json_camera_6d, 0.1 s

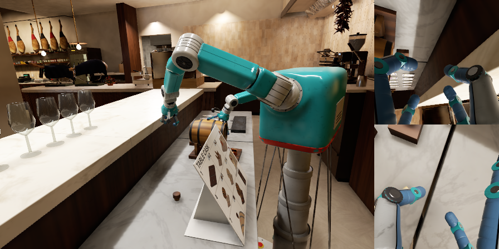R 211 19 1529, -40 82 41, 60 -11 79, 43, tips 0 -30 123, 94 0 110, 0 27 122, -94 0 111. L -97 -25 1155, -10 59 80, -70 53 -47, 57, tips 0 23 123, 41 0 115, 0 -47 123, -24 0 124. Base. Camera 555, -4 -96 -28
{"right": {"position": [0.211, 0.019, 1.529], "rotation": [-0.697, -0.563, 0.443, 0.596, -0.113, 0.795], "gripper": 0.043, "thumb": [0.000, -0.030, 0.123], "index": [0.094, 0.000, 0.110], "middle": [0.000, 0.027, 0.122], "ring": [-0.094, 0.000, 0.111]}, "left": {"position": [-0.097, -0.025, 1.155], "rotation": [0.703, 0.612, -0.362, -0.705, 0.531, -0.470], "gripper": 0.057, "thumb": [0.000, 0.023, 0.123], "index": [0.041, 0.000, 0.115], "middle": [0.000, -0.047, 0.123], "ring": [-0.024, 0.000, 0.124]}, "base": [0.000, 0.000, 0.000]}

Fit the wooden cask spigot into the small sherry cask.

{"right": {"position": [0.226, 0.049, 1.491], "rotation": [-0.697, -0.376, 0.610, 0.696, -0.155, 0.701], "gripper": 0.048, "thumb": [0.000, -0.031, 0.124], "index": [0.098, 0.000, 0.108], "middle": [0.000, 0.031, 0.123], "ring": [-0.097, 0.000, 0.108]}, "left": {"position": [-0.097, -0.025, 1.154], "rotation": [0.703, 0.612, -0.362, -0.705, 0.532, -0.470], "gripper": 0.057, "thumb": [0.000, 0.023, 0.123], "index": [0.041, 0.000, 0.115], "middle": [0.000, -0.047, 0.123], "ring": [-0.024, 0.000, 0.124]}, "base": [0.000, 0.000, 0.000]}
